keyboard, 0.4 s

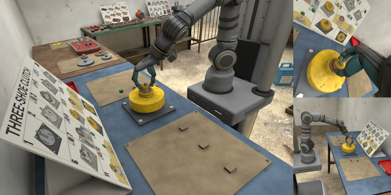R -30 301 556, 0 100 0, -100 0 8, 30, tips 6 18 104, 21 59 105, 5 60 105. Base. Camera 405, -4 54 84, 100 8 0

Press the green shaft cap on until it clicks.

> a25 r16 w28 e2 z7 thumb 5 0 0 index 0 3 0 middle 0 1 0
